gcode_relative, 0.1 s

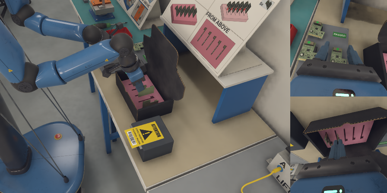R 542 -164 99, 29 8 -95, -27 96 0, 2. L 542 108 53, 75 19 -63, 25 -97 0, 58. Base. Camera 424 -867 794, 14 68 -72, 99 -15 4

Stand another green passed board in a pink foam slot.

T1 G91 G1 X0.1 Y-3.2 Z-4.1 A0.0 B0.0 C0.0 S0.4
